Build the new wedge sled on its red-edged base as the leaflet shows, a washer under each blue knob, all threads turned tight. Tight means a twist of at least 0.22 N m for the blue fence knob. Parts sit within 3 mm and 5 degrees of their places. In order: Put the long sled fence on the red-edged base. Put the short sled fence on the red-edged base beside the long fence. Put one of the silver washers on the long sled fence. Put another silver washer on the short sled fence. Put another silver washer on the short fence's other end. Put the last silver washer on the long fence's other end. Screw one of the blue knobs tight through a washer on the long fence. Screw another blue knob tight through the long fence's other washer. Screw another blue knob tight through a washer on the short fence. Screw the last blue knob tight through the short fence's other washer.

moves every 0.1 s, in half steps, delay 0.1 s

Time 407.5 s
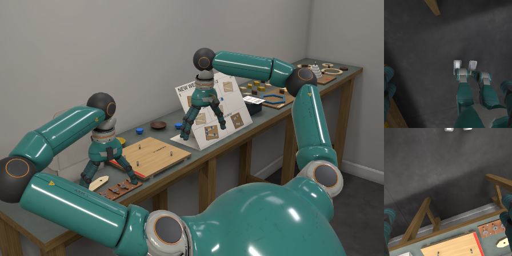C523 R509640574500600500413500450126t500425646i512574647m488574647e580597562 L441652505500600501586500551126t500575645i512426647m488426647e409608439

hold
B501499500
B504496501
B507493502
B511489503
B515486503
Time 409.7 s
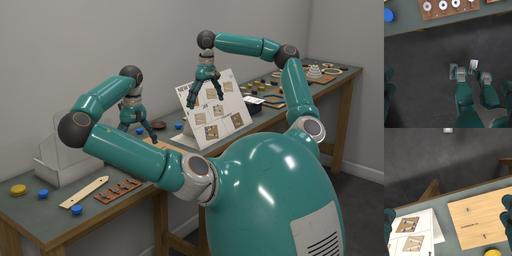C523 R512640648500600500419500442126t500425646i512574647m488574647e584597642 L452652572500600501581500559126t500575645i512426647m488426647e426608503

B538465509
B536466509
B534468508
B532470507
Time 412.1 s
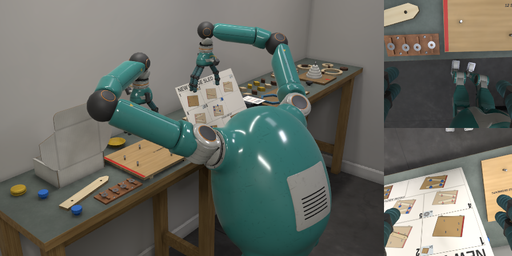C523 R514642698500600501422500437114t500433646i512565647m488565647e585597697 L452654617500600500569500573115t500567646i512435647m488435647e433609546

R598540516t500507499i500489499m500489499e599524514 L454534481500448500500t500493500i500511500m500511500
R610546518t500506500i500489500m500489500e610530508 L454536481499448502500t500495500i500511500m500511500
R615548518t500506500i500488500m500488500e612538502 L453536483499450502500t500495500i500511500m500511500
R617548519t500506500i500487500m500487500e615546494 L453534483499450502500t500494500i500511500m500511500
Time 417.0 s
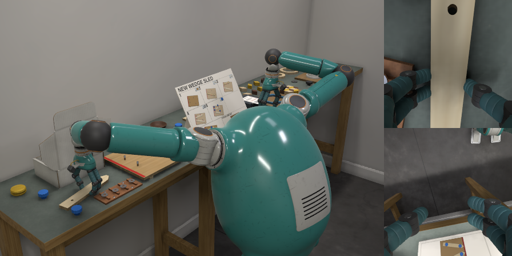C523 R585673708500600500423500437049t500466646i512532647m488532647e654629684 L400708597500600500412500547036t500527645i512474646m488473646e430627532

L503452503500504500500
L526448511500528500500
L550454520500556500500
L571466528500578500500e504486501
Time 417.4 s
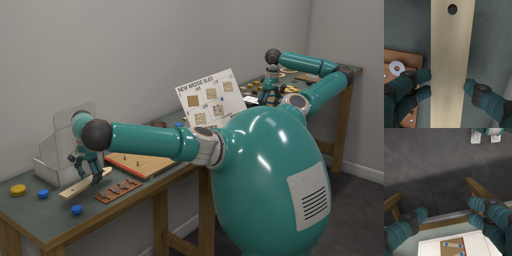C523 R585673708500600500423500437049t500466646i512532647m488532647e654628684 L404698598500600500419500559036t500527645i512474646m488473646e431625531

L584478532498592499500e501486509
L592486535500600500500e499488515
L592492535501600498500
L589490536501600498500
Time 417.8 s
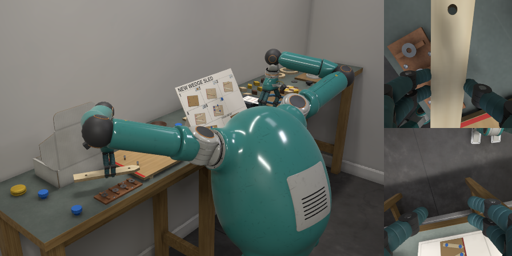C523 R586673708500600500423500437049t500466646i512532647m488532647e654629684 L422693605499600500475500597036t500527645i512474646m488473646e431623532

L588492540499600497500
L583494542501600498500
L577496545501600498500e491484554
L574498548501600498500e493480566
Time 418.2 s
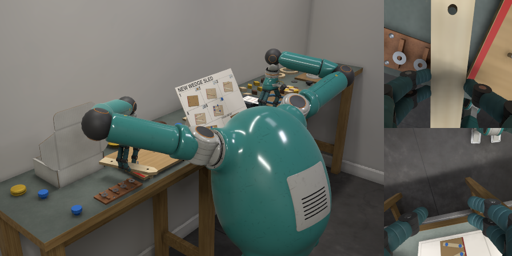C523 R586673708500600500423500437049t500466646i512532647m488532647e654629684 L441692614499600500548500588036t500527645i512474646m488473646e429621540

L573498552501600498500
L568500554501600498500
L562500558501600498500
L559502561501600498500e503496586
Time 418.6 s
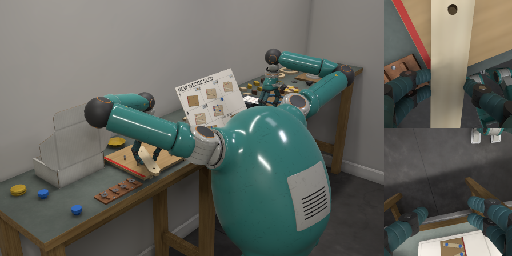C523 R586673708500600500423500437049t500466646i512532647m488532647e654628684 L456692625500600500595500530036t500527645i512474646m488473646e428618556

L556504563501600498500e509498588
L555506565503600499500e512502585
L554508562501598498500
L547504557500590500500
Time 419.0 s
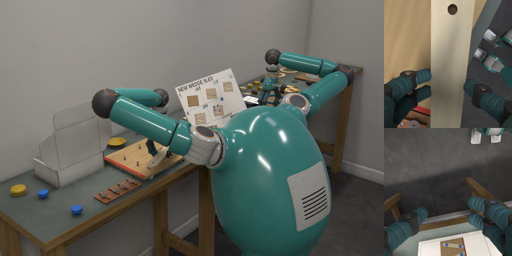C523 R586673708500600500423500437049t500466646i512532647m488532647e654628684 L469693639500600500590500457036t500527645i512474646m488473646e430618575

L540504548502576501500
L530502536503554499500
L518502521501534498500
L507500509
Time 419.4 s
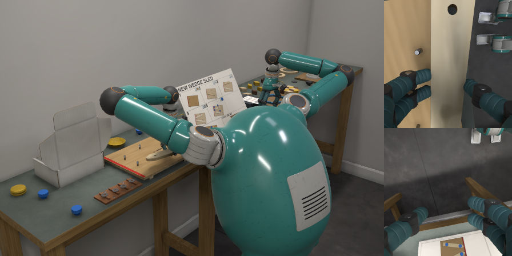C523 R586673708500600500423500437049t500466646i512532647m488532647e654628684 L477694648500600500559500419036t500527645i512474646m488473646e433621589

L501500503502504501500
hold
hold
L489500500
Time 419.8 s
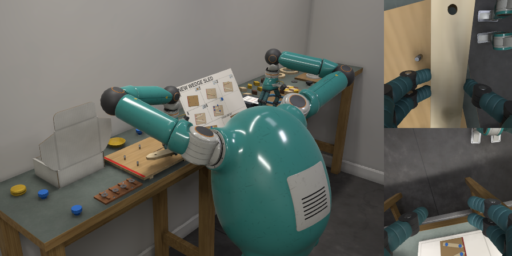C523 R586673708500600500423500437049t500466646i512532647m488532647e654628684 L477694649500600501555500417036t500527645i512474646m488473646e433621590

L477502500e496498488
L463506502500498500500e493498483
L453506502
L448508503
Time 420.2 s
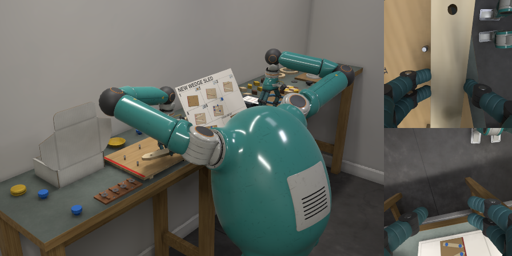C523 R586673708500600500423500437049t500466646i512532647m488532647e654628684 L471695649500600501556500417036t500527645i512474646m488473646e432621588

L448506503500498500500
L455508501
L461508501
L474510501
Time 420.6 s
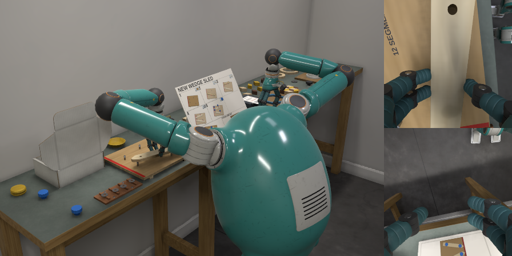C523 R586673708500600500423500437049t500466646i512532647m488532647e654628684 L461696650500600500557500418036t500527645i512474646m488473646e430623584

L487510502
L496506501
hold
hold
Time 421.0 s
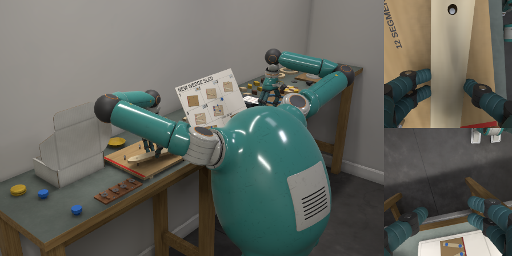C523 R586673708500600500423500437049t500466646i512532647m488532647e654628684 L458698650500600500557500418036t500527645i512474646m488473646e429625583

hold
L502500501
L502502501
L502506501
L502508501
L500510500
L500510500
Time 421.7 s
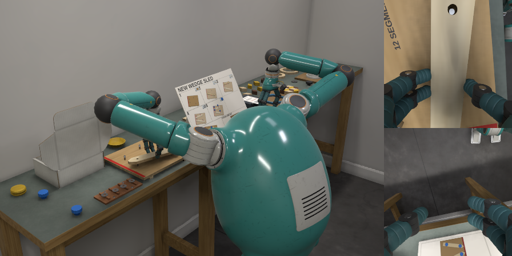C523 R586673708500600500423500437049t500466646i512532647m488532647e654628684 L458699650500600500557500418036t500527645i512474646m488473646e429625583

L500510500
L500510500
L500510500
L500508500
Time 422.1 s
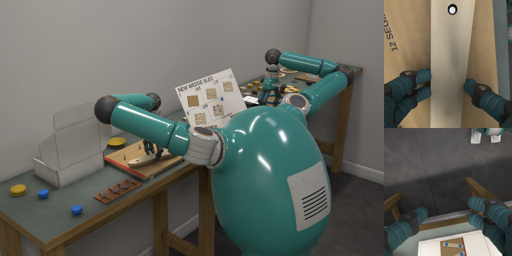C523 R586673708500600500423500437049t500466646i512532647m488532647e654628684 L458701650500600500557500418036t500527645i512474646m488473646e429626583

L500508500
L501510498
L501510498
L500508500
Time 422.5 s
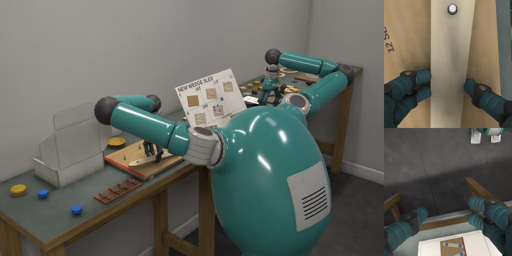C523 R586673708500600500423500437049t500466646i512532647m488532647e654628684 L458703650500600500557500418036t500527645i512474646m488473646e429627584

L500506500
L500500500
hold
hold
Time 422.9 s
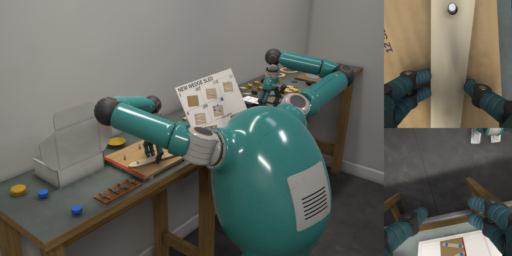C523 R586673708500600500423500437049t500466646i512532647m488532647e654628684 L458704650500600501557500418036t500527645i512474646m488474646e429628584

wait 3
Lt500480493
Lt500490497i500508498m500508498
Lt500501500i500500501m500500501
Lt500501500i500498500m500498500
L500500500498500499500t500502500i500497500m500497500
Lt500503500i500496500m500496500
Lt500506500i500494500m500494500
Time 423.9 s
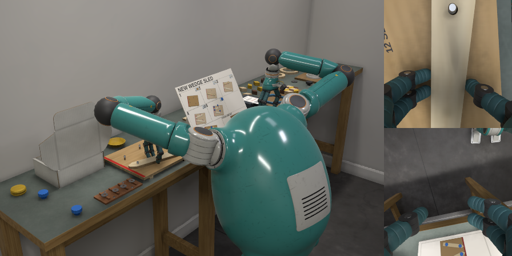C523 R586673708500600500423500437049t500466646i512532647m488532647e654628684 L458704650500600500557500418041t500530645i512472646m488472646e429628584

Lt500505500i500493500m500493500
Li500494500m500494500
L500500500i500495500m500495500
L500490500
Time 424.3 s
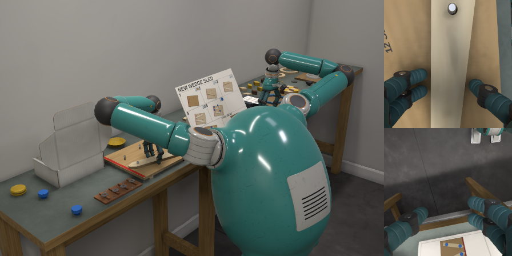C523 R586673708500600500423500437049t500466646i512532647m488532647e654628684 L458704650500600500557500418052t500535645i512466646m488466646e429628584

L500474500
L504454495i500501500m500502500
L512438485i500503500
L533430463m500503500
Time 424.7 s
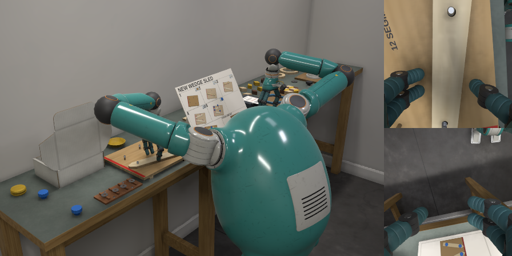C523 R586673708500600500423500437049t500466646i512532647m488532647e654628684 L459698650500600500557500418055t500535645i512463646m488463646e429625583

L551428440
L561430426e506456453
L564432423e510454455
L566432422e512456455
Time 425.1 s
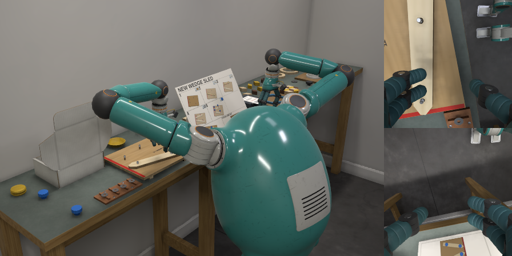C523 R586673708500600500423500437049t500466646i512532647m488532647e654628684 L468683638500600500556500417052t500535645i512466646m488466646e430617574

L566436424e511460457
L559440432
L549448441
L534466459
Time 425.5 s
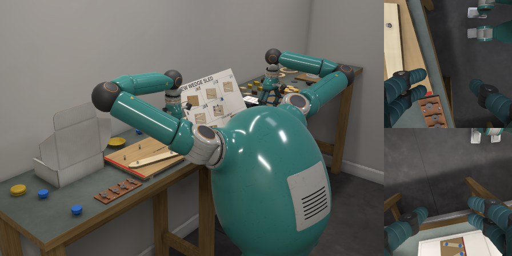C523 R586672708499600500423500437049t500466646i512532647m488532647e654628684 L482669622500600501556501417052t500535645i512466646m488466646e433608565

L521480478
L510490489
hold
hold
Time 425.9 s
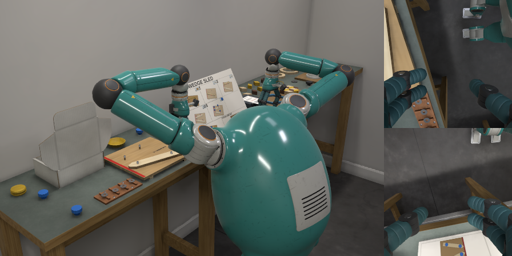C523 R586673708500600500423500437049t500466646i512532647m488532647e654628684 L487664615500600500556500417052t500535645i512466646m488466646e434605563

hold
B500499500
B502496498
B503492496
B505488493
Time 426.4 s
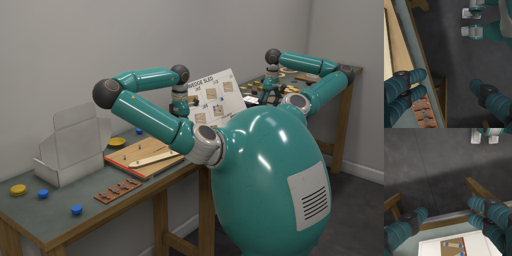C523 R586672708500600500422500437049t500466646i512532647m488532647e655628684 L487664616500600500556500417052t500535645i512466646m488466646e434605564

B507484491
B508481489
B509477487
B510474486
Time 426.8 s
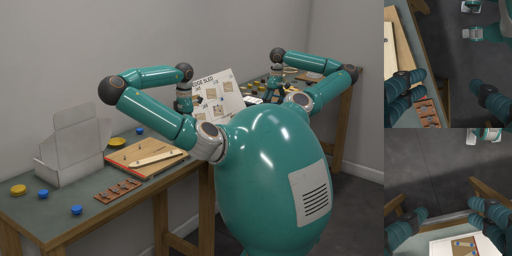C523 R592673714500600500421500439049t500466646i512532647m488532647e661628688 L491664624500600500554500416052t500535645i512466646m488466646e437605573

B512471484
B513468483
B514466482
B514464480
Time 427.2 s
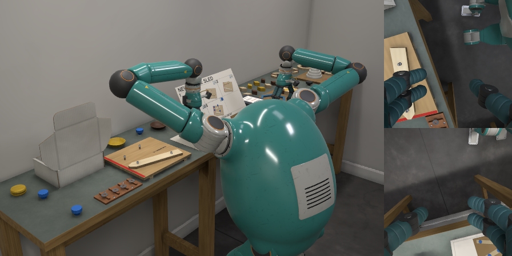C523 R605673724500600500418500443049t500466646i512532647m488532647e672628695 L500664639500600500550500413052t500535645i512466646m488466646e443605590

B514463479
B515462479
B515462479
B516461479
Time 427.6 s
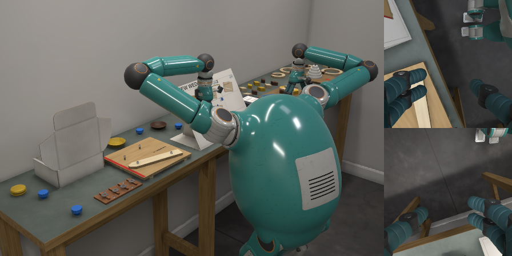C523 R622673736500600500415500448049t500466646i512532647m488532647e687628702 L512664657500600500545500411052t500535645i512466646m488466646e452605612

B516461479
B515463479
B514464480
B513466481
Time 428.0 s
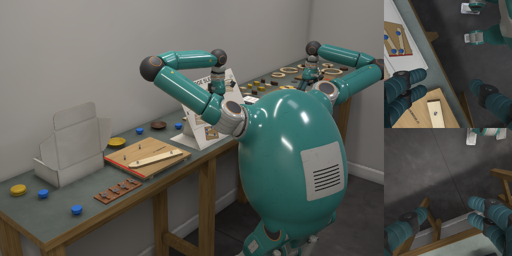C523 R641673747500600500411500453049t500466646i512532647m488532647e703628710 L526664676500600500539500408052t500535645i512466646m488466646e463605635

B513467482
B512469483
B511473485
B510476487
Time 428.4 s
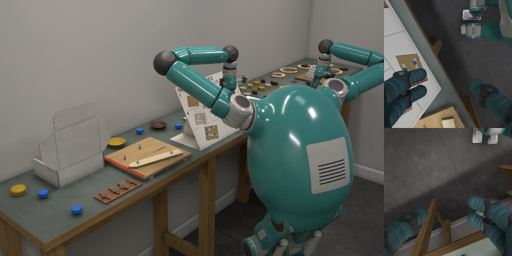C523 R657673756500600500409500458049t500466646i512532647m488532647e718628715 L538664691500600500534500406052t500535645i512466646m488466646e474605654

B509479489
B507483491
B505487492
B504490494
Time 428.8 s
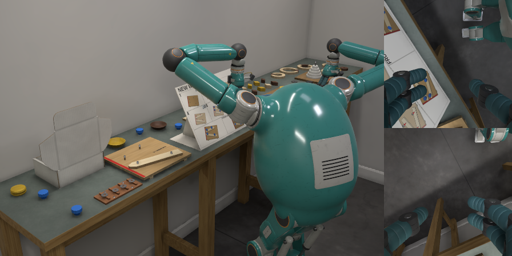C523 R668673761500600500408500462049t500466646i512532647m488532647e727628718 L547664701500600500530500405052t500535645i512466646m488466646e481605665

B502495497
B503498499
B513499497
B529499493
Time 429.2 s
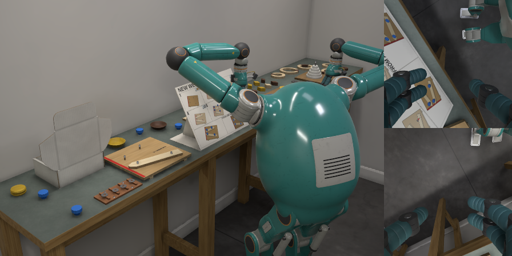C523 R671673763500600500407500463049t500466646i512532647m488532647e730628719 L550664704500600500529500404052t500535645i512466646m488466646e483605669

B543498489
B550497488
B550497488
B541497490
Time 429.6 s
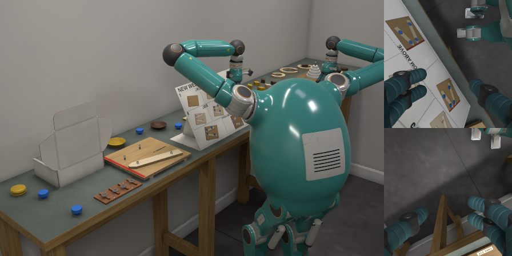C523 R669673776500600500406500465049t500466646i512532647m488532647e726628731 L545664721500600500527500404052t500535645i512466646m488466646e478605688

B527498493
hold
hold
hold
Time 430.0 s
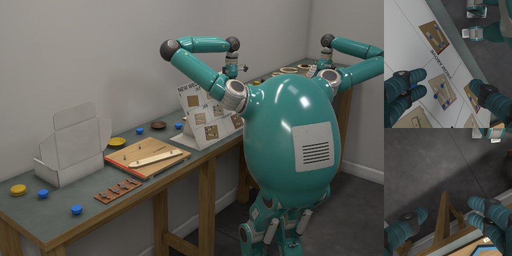C523 R667673788500600500405500467049t500466646i512532647m488532647e724628741 L543664735500600499525499403052t500535645i512466646m488466646e475605703

hold
hold
hold
hold
